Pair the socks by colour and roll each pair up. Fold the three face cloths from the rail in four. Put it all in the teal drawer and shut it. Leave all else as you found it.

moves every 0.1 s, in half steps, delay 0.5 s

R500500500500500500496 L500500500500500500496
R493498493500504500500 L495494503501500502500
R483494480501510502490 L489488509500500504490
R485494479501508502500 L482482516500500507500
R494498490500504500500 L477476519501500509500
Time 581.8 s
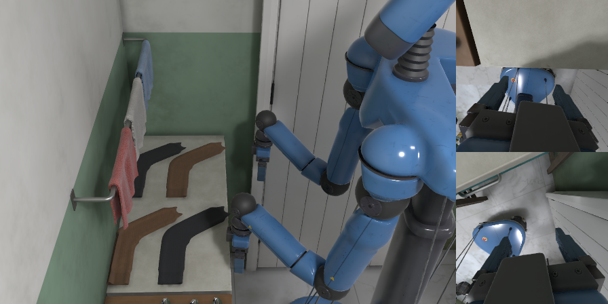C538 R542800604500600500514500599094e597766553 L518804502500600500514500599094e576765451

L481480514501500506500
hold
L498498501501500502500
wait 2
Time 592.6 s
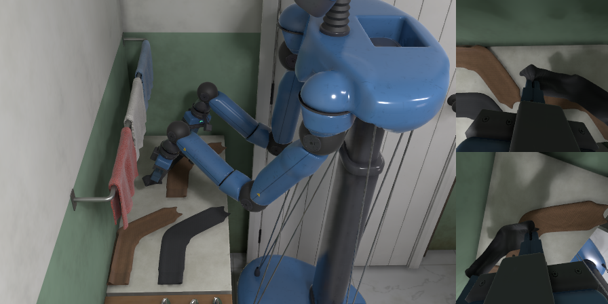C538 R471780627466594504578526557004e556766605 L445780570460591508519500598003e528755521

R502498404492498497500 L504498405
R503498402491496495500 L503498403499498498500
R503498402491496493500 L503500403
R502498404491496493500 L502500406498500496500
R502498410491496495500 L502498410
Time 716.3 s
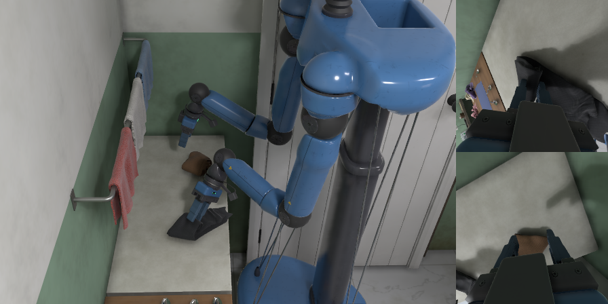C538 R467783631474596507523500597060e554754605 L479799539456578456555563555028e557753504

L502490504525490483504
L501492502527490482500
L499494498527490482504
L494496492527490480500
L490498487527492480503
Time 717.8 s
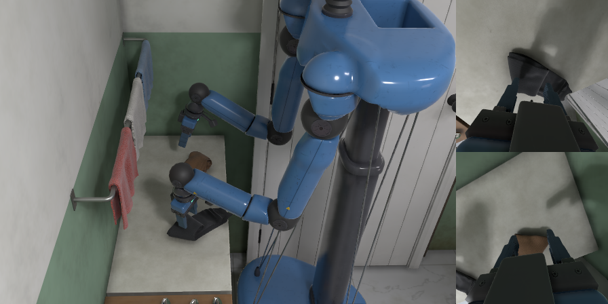C538 R467783631474596507523500597060e554754605 L475793534505598520549480585053e547752501

hold
L498504494506496498504
L493508488512492493506
L491512484518490491500
L489512485521490489508
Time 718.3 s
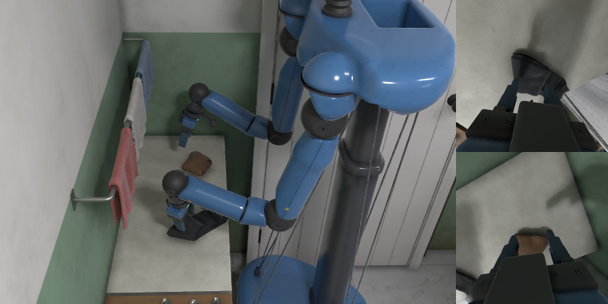C538 R467783631474596507523500597060e554754605 L473793533509596527546472584053e545752500

L493512488520492490500
L494514492516494491500
L498516496512496493500
L500516500508500492500
L501516502506502493500
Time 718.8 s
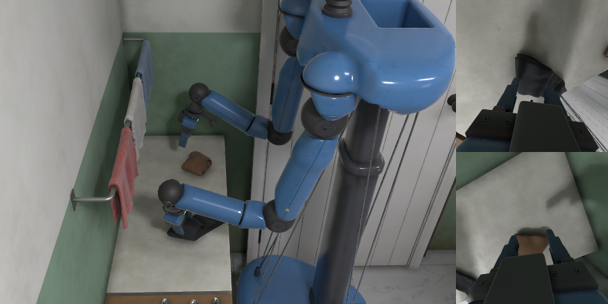C538 R467783631474596507523500597060e554754605 L472795530512592537540461583060e544752499

L501518502507502495500
L501516502507502495500
L502512504505502496496
L502508506
L505506507
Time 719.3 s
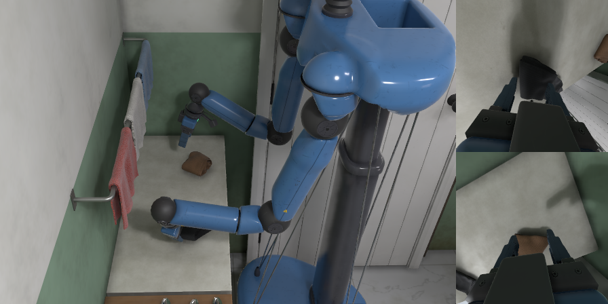C538 R467783631474596507523500597060e554754605 L471799529518586548533448579061e541751497

L506508508
L506510510
L505510511502500499496
L505512513
L505512513502500499496
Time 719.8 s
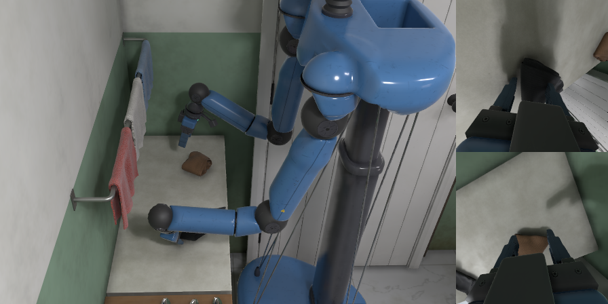C538 R467783631474596507523500597060e554754605 L471803529522583552532444576061e538750496

L507514517
L507514517504500498496
L508516518
L506516515504500498496
hold
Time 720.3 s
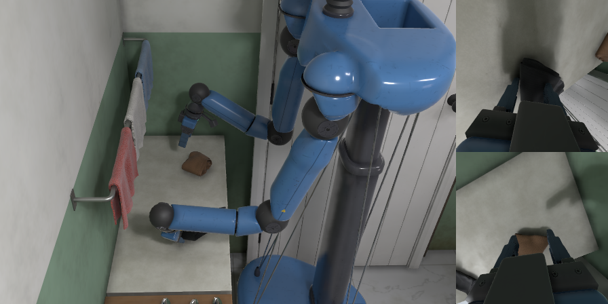C538 R467783630474596507523499597060e554754605 L472804531521584551533445577048e539750497

L505514511504500498496
hold
L502510510504500498496
hold
L502508510504500500496
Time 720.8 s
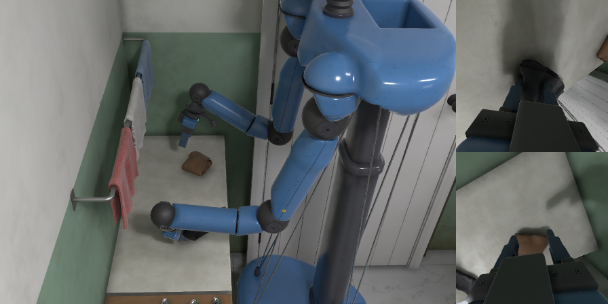C538 R467783630474596507523499597060e555754605 L472804532521584550533446577041e539751497

hold
L500508506502500499496
hold
L500506504502500499496
hold
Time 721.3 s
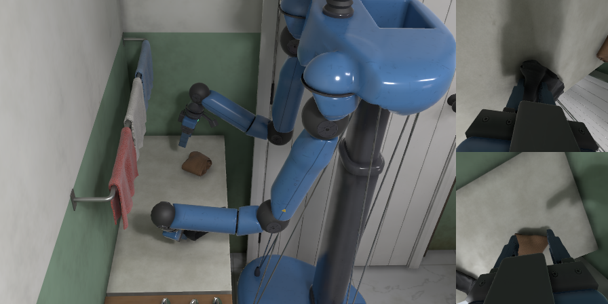C538 R467783631474596507523499597060e555754605 L473805532521584550533445577029e539751497

L499504503503500501496
hold
L501502502500500500496
hold
L500502500500500500496
